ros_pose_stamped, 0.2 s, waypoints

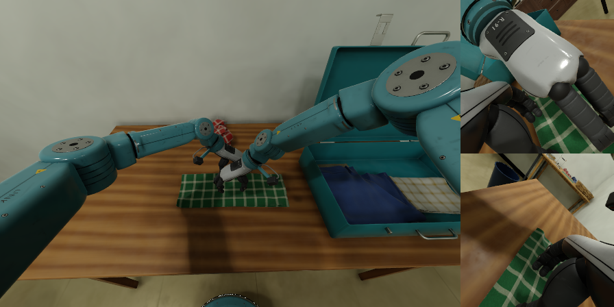R 479 -6 61, 0 -1 -100, 0 100 -1, 55, tips 15 11 124, 21 82 125, 4 82 125. L 551 -11 61, 0 0 -100, -1 100 0, 55, tips 15 -11 124, 21 -81 125, 4 -82 125. Base. Head 0 46. Camera 167 0 559, 70 0 -72, 0 -100 0
right_pose: {position: {x: 0.4790, y: -0.0060, z: 0.0614}, orientation: {x: 0.002, y: -1.000, z: 0.003, w: 0.001}}
right_gripper: {position: 0.0553}
right_thumb: {thumb_x: 0.0152, thumb_y: 0.0113, thumb_z: 0.1244}
right_index: {index_x: 0.0213, index_y: 0.0816, index_z: 0.1255}
right_middle: {middle_x: 0.0039, middle_y: 0.0816, middle_z: 0.1252}
left_pose: {position: {x: 0.5512, y: -0.0110, z: 0.0610}, orientation: {x: 0.003, y: -1.000, z: -0.001, w: 0.002}}
left_gripper: {position: 0.0552}
left_thumb: {thumb_x: 0.0153, thumb_y: -0.0114, thumb_z: 0.1245}
left_index: {index_x: 0.0210, index_y: -0.0813, index_z: 0.1251}
left_middle: {middle_x: 0.0042, middle_y: -0.0820, middle_z: 0.1251}
base: {forward: 0.0000, left: 0.0000, turn_left: 0.000}
head: {pan: 0.000, tilt: 0.797}

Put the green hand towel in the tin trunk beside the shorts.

right_pose: {position: {x: 0.4790, y: -0.0110, z: 0.0264}, orientation: {x: 0.002, y: -1.000, z: 0.003, w: 0.001}}
right_index: {index_x: 0.0213, index_y: 0.0820, index_z: 0.1255}
right_middle: {middle_x: 0.0040, middle_y: 0.0814, middle_z: 0.1251}
left_pose: {position: {x: 0.5512, y: -0.0110, z: 0.0310}, orientation: {x: 0.005, y: -1.000, z: 0.000, w: 0.000}}
left_gripper: {position: 0.0553}
left_thumb: {thumb_x: 0.0154, thumb_y: -0.0114, thumb_z: 0.1245}
left_index: {index_x: 0.0209, index_y: -0.0815, index_z: 0.1251}
left_middle: {middle_x: 0.0042, middle_y: -0.0821, middle_z: 0.1250}
base: {forward: 0.0000, left: 0.0002, turn_left: 0.000}
head: {pan: 0.000, tilt: 0.796}
